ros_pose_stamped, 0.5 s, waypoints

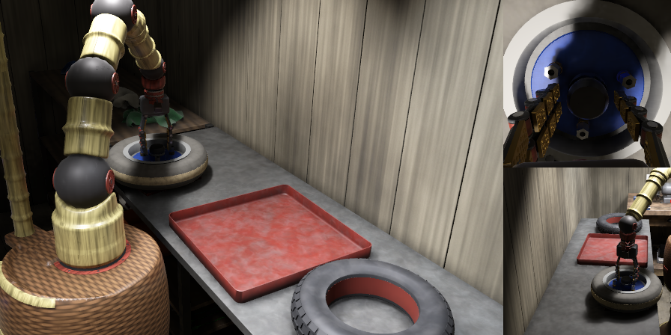R 576 365 117, 0 -1 -100, 85 -53 0, 72. Base. Camera -600 -960 849, 72 55 -42, 62 -78 3
pose: {position: {x: 0.5755, y: 0.3651, z: 0.1169}, orientation: {x: 0.875, y: 0.485, z: -0.003, w: 0.002}}
gripper: {position: 0.0719}
base: {forward: 0.0000, left: 0.0000, turn_left: 0.000}

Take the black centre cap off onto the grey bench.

pose: {position: {x: 0.5760, y: 0.3649, z: 0.1178}, orientation: {x: 0.876, y: 0.482, z: 0.001, w: 0.000}}
gripper: {position: 0.0226}
